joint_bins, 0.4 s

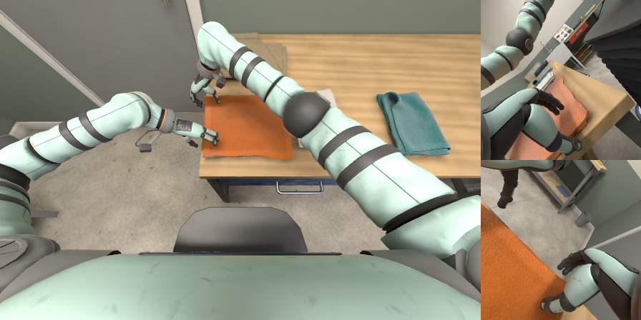R joints 83 -1 -39 41 89 -95 -15, 558 115 829, 0 -25 -97, 0 97 -25, 53, tips 13 7 105, 18 72 106, 3 72 105. L joints 42 63 -44 120 114 -58 -29, 392 114 829, -1 -24 -97, 0 97 -24, 54, tips 13 -6 105, 18 -73 106, 3 -73 105. Torso joints 192. Base. Head 0 57. Camera 157 2 1284, 37 0 -93, 0 -100 0

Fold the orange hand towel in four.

127 128 128 128 127 129 127 169 128 128 128 128 128 128 128 128 128 126 127 128 127 126 130 126 173 128 128 128 128 128 128 128 128 128 128 128 128 128 128 128
